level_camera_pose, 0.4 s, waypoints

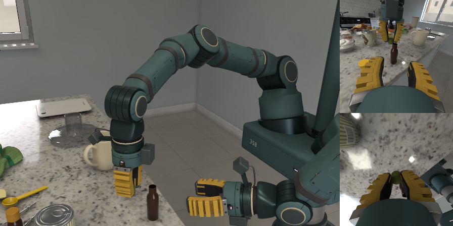R -87 411 606, 0 100 0, 27 0 96, 17. L 62 420 581, -93 16 32, 33 7 94, 50. Camera 500, 0 36 93, 100 -1 0
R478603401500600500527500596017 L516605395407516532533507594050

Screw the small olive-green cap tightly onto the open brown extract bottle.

R480594402500600500498500600006 L512608396405515527527501596049
